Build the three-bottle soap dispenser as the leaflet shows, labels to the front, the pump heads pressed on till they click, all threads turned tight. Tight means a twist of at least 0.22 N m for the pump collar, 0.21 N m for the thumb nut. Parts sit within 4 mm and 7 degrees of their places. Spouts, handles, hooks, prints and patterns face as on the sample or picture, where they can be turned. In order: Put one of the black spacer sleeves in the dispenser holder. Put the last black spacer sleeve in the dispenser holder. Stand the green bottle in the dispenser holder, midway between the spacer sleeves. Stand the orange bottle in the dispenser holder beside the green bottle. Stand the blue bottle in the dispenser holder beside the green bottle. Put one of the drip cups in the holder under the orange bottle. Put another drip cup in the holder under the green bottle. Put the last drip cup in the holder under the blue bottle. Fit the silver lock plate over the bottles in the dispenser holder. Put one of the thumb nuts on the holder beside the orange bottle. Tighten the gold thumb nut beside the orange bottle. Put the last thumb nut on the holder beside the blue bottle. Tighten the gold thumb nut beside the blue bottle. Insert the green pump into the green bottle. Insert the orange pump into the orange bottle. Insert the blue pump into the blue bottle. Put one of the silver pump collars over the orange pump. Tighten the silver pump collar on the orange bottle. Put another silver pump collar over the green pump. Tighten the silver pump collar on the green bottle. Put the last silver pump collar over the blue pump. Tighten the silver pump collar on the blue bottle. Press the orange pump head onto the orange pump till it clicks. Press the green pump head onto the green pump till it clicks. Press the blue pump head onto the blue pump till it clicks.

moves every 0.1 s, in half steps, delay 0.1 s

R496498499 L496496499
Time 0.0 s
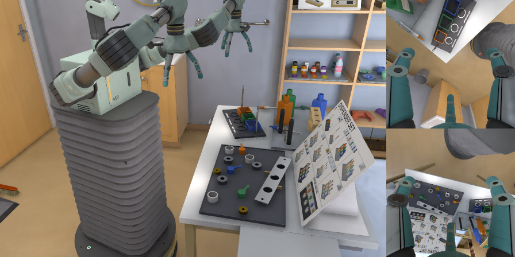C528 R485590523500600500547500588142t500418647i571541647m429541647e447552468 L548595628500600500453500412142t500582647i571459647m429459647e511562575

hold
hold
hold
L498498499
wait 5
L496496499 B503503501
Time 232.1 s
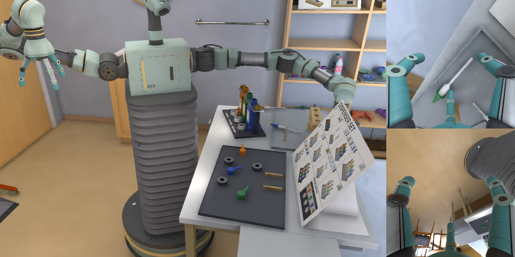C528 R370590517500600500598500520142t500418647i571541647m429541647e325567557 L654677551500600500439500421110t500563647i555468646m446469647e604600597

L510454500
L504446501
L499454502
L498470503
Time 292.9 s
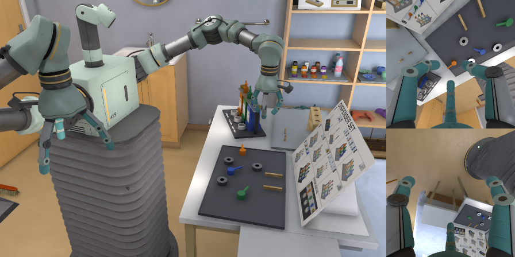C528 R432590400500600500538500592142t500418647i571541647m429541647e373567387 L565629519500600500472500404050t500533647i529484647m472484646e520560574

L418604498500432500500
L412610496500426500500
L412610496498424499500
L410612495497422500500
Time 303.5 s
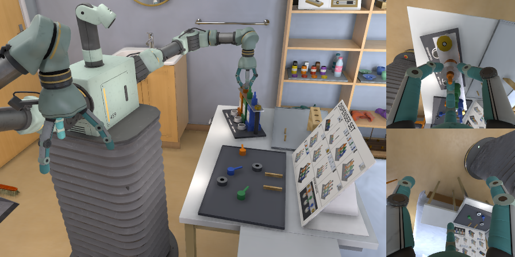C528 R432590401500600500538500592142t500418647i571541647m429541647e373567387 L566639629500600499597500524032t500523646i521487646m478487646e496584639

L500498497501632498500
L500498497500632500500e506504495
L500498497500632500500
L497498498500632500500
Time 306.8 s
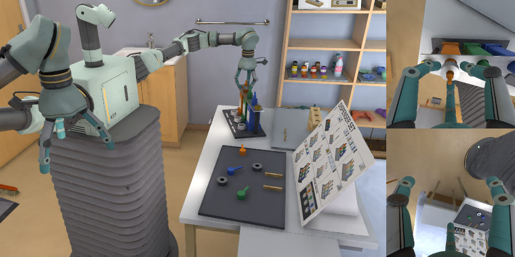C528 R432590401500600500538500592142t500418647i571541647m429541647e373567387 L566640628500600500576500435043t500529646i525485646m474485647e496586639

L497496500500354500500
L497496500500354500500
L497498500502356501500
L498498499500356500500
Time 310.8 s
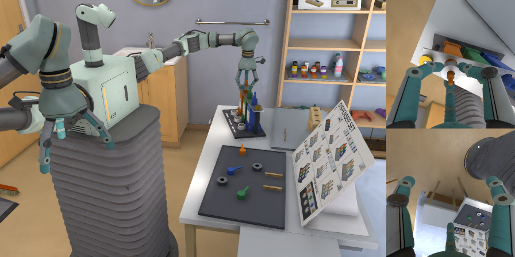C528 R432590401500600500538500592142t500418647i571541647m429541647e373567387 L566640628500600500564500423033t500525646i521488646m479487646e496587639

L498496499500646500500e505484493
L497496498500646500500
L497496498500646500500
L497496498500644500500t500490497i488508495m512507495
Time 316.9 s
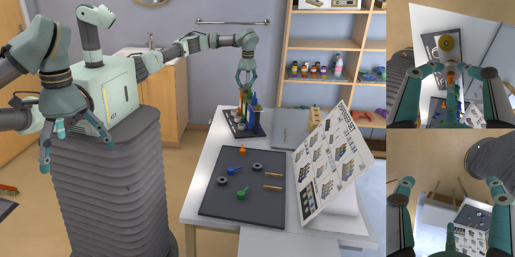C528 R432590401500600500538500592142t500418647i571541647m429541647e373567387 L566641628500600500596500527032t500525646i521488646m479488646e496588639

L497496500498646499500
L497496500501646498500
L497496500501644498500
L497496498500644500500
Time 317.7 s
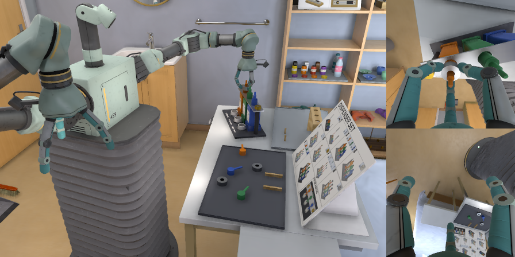C528 R432590401500600500538500592142t500418647i571541647m429541647e373567387 L566641628500600500517500401032t500524646i521488646m479488646e496586639

L497496498500646500500e503486495
L498496499500644500500
L498496499500640500500t500491497i488508495m512506495
L497496500500614500500t500497499i496503499m504502499
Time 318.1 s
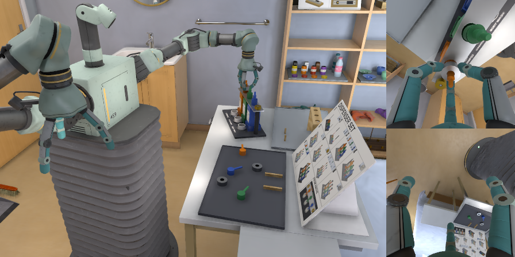C528 R432590401500600500538500592142t500418647i571541647m429541647e373567387 L566641628500600500438500421032t500525646i521488646m479488646e496584639

L497496500500582500500t500501500i501500500m499500500
L497496500500544500500t500502500i502499500m498499500
L497496498500520500500t500503500i503499500m498498500
hold
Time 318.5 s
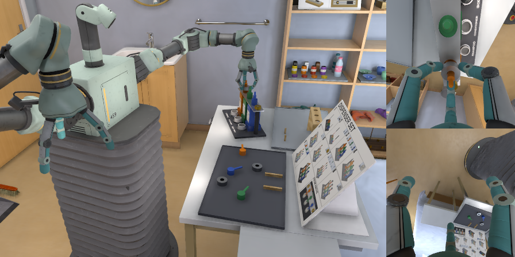C528 R432590401500600500538500592142t500418647i571541647m429541647e373567387 L566641628500600500414500448037t500527646i523487647m476487647e496584639

hold
L497498500
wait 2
Li501499500m499500500
Lt500501500
Lm499499500
Li501499500m499499500
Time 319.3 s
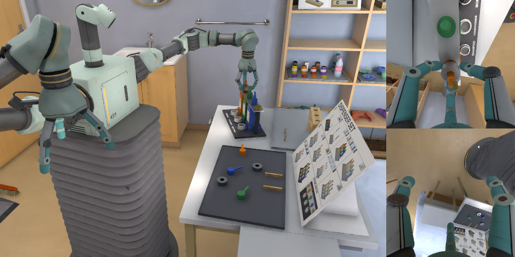C528 R432590401500600500538500592142t500418647i571541647m429541647e373567387 L566641628500600500414500449043t500529646i526485647m475485647e496584639

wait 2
L499496502500484500500
L499496502500464500500
L497496500500426500500
L497496500500394500500
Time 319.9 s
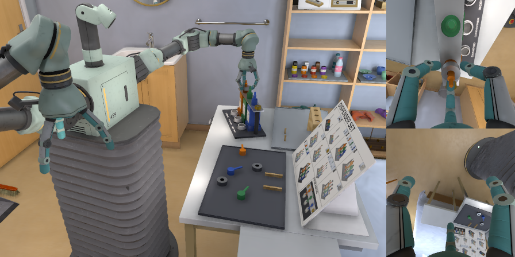C528 R432590401500600500538500592142t500418647i571541647m429541647e373567387 L566641628500600500424500434043t500529646i526485647m474485647e496584639

L496498499498372499500
L497496500498362499500
L497498500500360500500
L497496500500358500500
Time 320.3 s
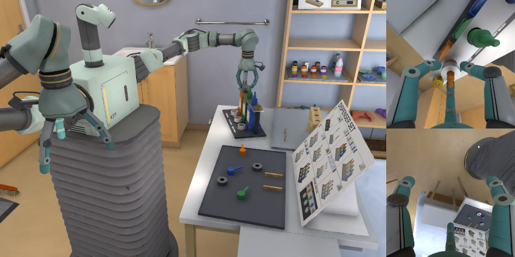C528 R432590401500600500538500592142t500418647i571541647m429541647e373567387 L566641628500600500491500400043t500529646i526485647m474485647e496586639

L497498500500358500500
L498496499500358500500
L497496500500360500500e505498496
L497496500500360500500
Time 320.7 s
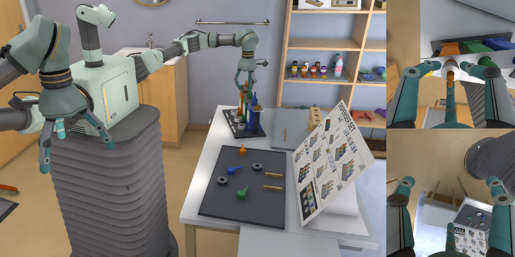C528 R432590401500600500538500592142t500418647i571541647m429541647e373567387 L566641628500600500567500425043t500529646i526485647m474485647e496587639

L497496500500360500500
L497498498500358500500
L497498500500358500500
L498498499500358500500
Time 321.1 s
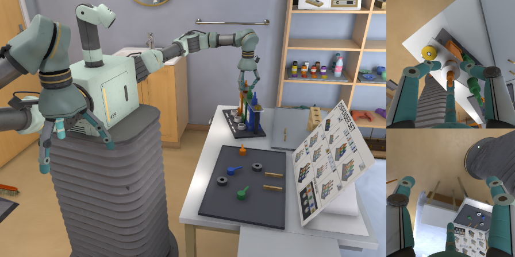C528 R432590401500600500538500592142t500418647i571541647m429541647e373567387 L566641628500600500600500497043t500529646i526485647m474485647e496587639

L497496500500358500500
L497496500500358500500
L497496500500360500500
L498498499500360500500
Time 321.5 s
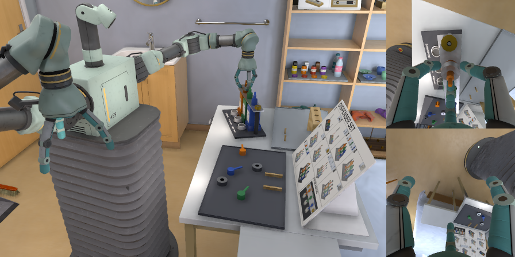C528 R432590401500600500538500592142t500418647i571541647m429541647e373567387 L566641629500600500570500571043t500529646i526485647m474485647e496589639

L498498499500360500500
L498498499500358500500
L497496500500358500500e505498496
L496496499500358500500
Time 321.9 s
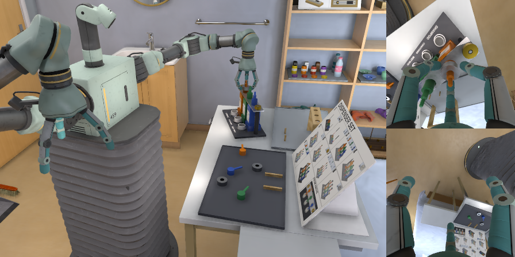C528 R432590401500600500538500592142t500418647i571541647m429541647e373567387 L566641628500600500496500600043t500529646i526485647m474485647e496590639

L497496500500358500500
L497496498500360500500
L498498499500358500500
L497498500500360500500
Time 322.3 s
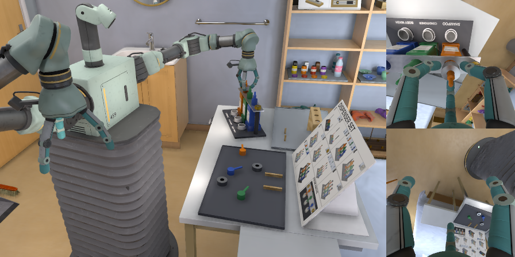C528 R432590401500600500538500592142t500418647i571541647m429541647e373567387 L566641628500600500424500565043t500529646i526485647m474485647e497591639

L497498500500358500500
L497496500498364499500t500496500i496502500m504502500
L497496500498388499500t500495500i495503500m504503500
L497496500500420500500i495503500m504503500
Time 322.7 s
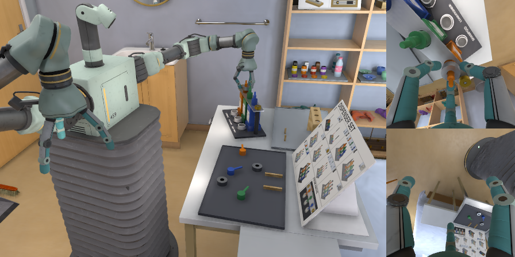C528 R432590401500600500538500592142t500418647i571541647m429541647e373567387 L566641628500600500400500493038t500527646i523487647m477486647e497592639

L497498500500456500500i495503500m505503500
Lt500497499i494502498m505503498
L498498499t500488496i484508493m515509493
Lt500480491i475513486m524514486
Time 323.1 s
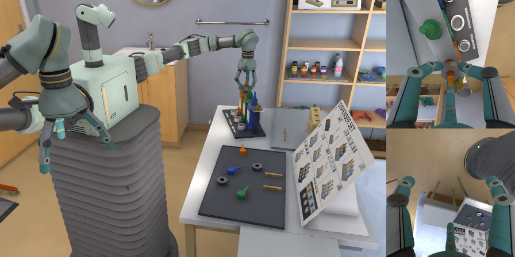C528 R432590401500600500538500592142t500418647i571541647m429541647e373567387 L566641629500600500403500474034t500525647i522488647m479488647e497593639

L498496499500500500500t500478489i473515483m526515484
Lt500479490
L498496499500502500500
L497496500500536500500i474515484
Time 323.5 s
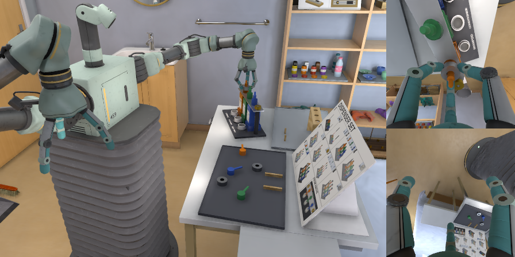C528 R432590401500600500538500592142t500418647i571541647m429541647e373567387 L566641628500600500403500474032t500524646i521488646m479488646e497593639

L497496500500580500500
L497496500500616500500t500481491i476515486m525513486
L498496499500634500500t500486494i482512490m519510490
L498496499500638500500
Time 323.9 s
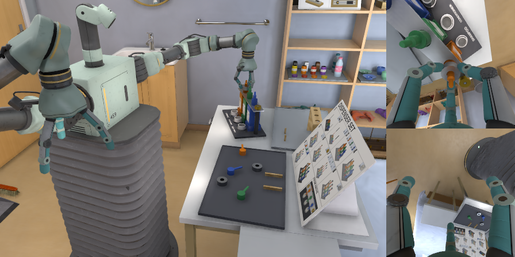C528 R432590401500600500538500592142t500418647i571541647m429541647e373567387 L566641629500600500404500528032t500524646i520488646m479488646e497592639

L498496499498640499500e502488497
L497496500498638499500m520509490
L497496500500638497500
L497496500501638498500
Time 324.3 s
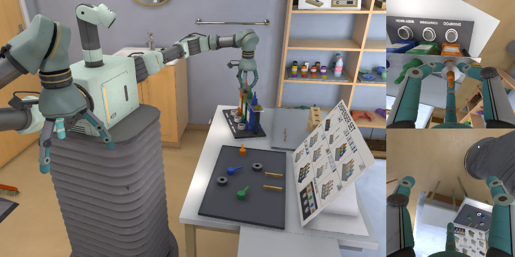C528 R432590401500600500538500592142t500418647i571541647m429541647e373567387 L566641628500600499454500589032t500524646i520488646m479488646e497590639

L497496500501640498500
L498496499500640500500
L498496499500640500500
L498496499500640500500
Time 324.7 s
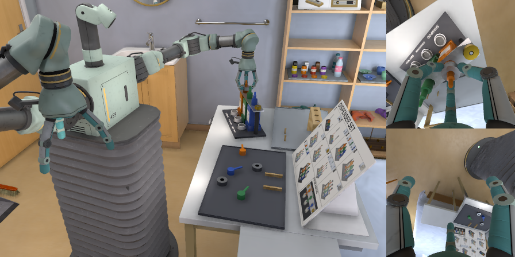C528 R432590401500600500538500592142t500418647i571541647m429541647e373567387 L566642628500600500532500595032t500524646i521488646m479488646e496590639

L497496500501640498500
L497496500500640500500
L497496500500638500500e503486495
L497496498500638500500
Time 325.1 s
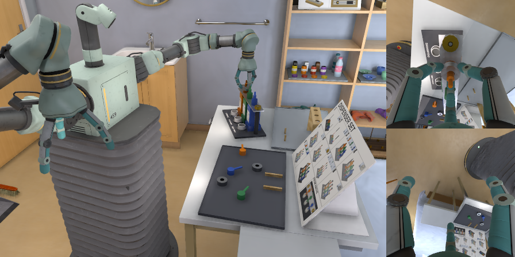C528 R432590401500600500538500592142t500418647i571541647m429541647e373567387 L566642629500600500591500542032t500524646i521488646m479488646e496589639

L498496499501638498500
L498496499498618499500
L497496500500592500500i483513490
L496496499500570500500
